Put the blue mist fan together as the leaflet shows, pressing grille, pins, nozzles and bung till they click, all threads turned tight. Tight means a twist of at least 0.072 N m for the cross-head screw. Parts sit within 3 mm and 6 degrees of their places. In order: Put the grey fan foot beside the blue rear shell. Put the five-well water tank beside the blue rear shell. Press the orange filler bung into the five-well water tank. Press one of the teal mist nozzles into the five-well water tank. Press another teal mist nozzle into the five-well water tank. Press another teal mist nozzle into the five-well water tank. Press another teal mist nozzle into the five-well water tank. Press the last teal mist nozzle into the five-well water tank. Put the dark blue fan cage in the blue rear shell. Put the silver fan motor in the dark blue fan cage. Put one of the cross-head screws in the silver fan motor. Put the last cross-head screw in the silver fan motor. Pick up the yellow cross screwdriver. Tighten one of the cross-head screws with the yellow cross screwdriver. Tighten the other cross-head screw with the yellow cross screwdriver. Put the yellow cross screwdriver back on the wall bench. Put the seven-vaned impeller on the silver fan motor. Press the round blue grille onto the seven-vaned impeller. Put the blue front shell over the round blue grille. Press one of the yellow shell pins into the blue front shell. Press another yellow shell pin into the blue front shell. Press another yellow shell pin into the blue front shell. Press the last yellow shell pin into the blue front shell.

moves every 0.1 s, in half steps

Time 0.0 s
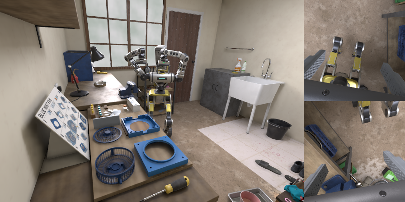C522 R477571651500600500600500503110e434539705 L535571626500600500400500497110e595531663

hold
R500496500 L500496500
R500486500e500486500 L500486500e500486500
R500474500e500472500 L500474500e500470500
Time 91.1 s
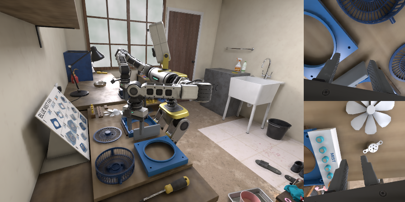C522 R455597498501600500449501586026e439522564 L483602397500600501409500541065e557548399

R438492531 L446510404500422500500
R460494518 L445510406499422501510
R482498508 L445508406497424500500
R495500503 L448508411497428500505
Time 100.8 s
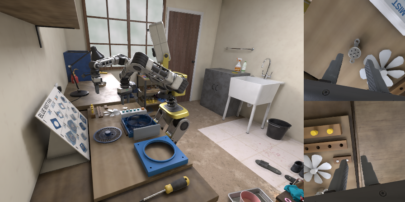C522 R395596527500600500449500586026e434535588 L454611510500600500436500423044e486524454

hold
L500500500500500500500
hold
hold
hold
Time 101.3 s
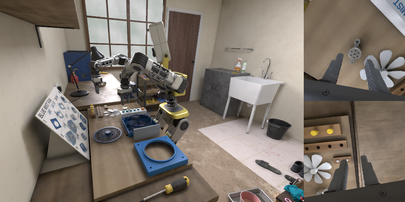C522 R395596527500600500449500586026e434535588 L454611510500600500436500423044e486524454

L499514499
L499528499
L499532499
L500530500
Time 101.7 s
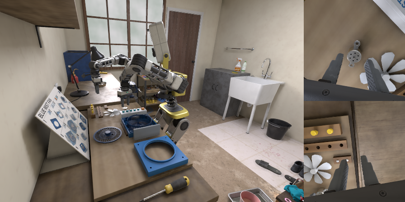C522 R395596527500600500449500586026e434535588 L454615510500600500436500423044e484526454

L500528500
L500526500
L500524500
L500520500
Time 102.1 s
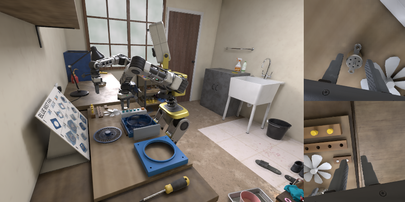C522 R395596527500600500449500586026e434535588 L454622510500600500436500423044e483529455

L500512500
hold
hold
L500500500500500500480
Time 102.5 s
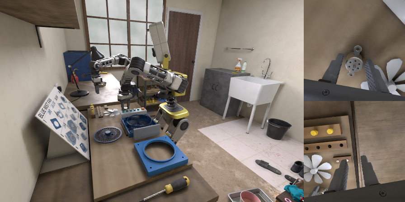C522 R395596527500600500449500586026e434535588 L454623510500600500436500423044e482530456

hold
hold
hold
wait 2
L500480500500500500490
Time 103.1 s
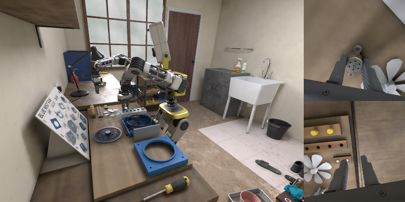C522 R395596527500600500449500586026e434535588 L454623510500600500436500423030e482530456

L500458500
L500434497e522462490
L504420493500502500500
L513426479500506500500
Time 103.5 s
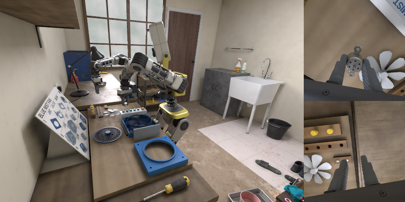C522 R395596527500600500449500586026e434535588 L454610509499600500436500423030e486523453

L523448462500508500500
L534472437500514500500
L545488417499520499500
L551498403499522499500
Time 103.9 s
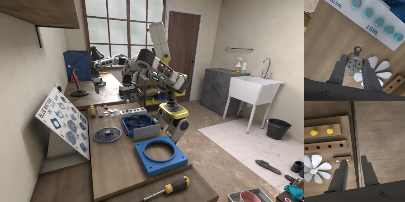C522 R395596527500600500449500586026e434535588 L462603497499600500428499430030e496519440

L552500402500522500500e567500412
L554500403500522500500e576504415
L554500403499522499500e583512418
L552500402499522499500e590522422
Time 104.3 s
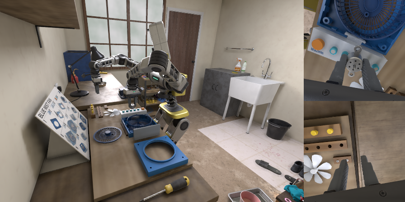C522 R395596527500600500449500586026e434534588 L473603476499600500418499443030e512520421

L552500402499522499500e598528429
R500500500 L548504409499520499500e596532440
L542510422499518499500
L528526447499512499500e550544464
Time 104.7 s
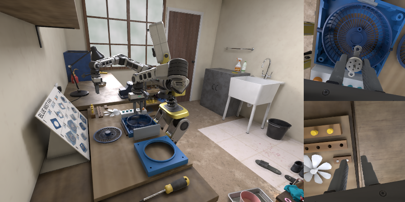C522 R395596527500600500449500586026e434535588 L484604456499600501410500457030e533528407

L515542471499506499500e517546475
L505546488
L500540497
L500524500
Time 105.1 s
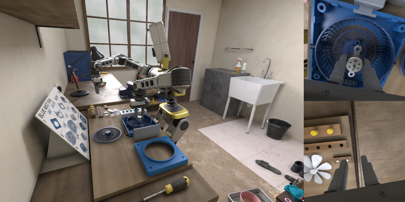C522 R395596527500600500449500586026e434535588 L486613453500600500409500459030e534535404

hold
hold
hold
L497512500e497516495
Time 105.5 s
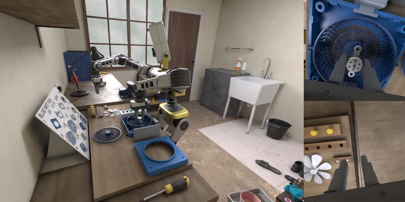C522 R395596527500600500449500586026e434535588 L486614453500600500409500459030e534535404

L497526500e491530492
L500532500
L500528500
L500522500
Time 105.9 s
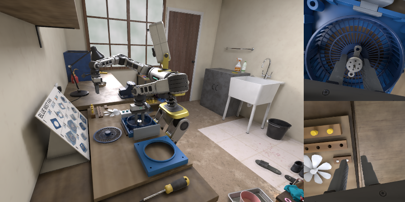C522 R395596527500600500449500586026e434534588 L486621453500600500409500459030e532540403

L499516499
L500508500
hold
L500502500500502500500
hold
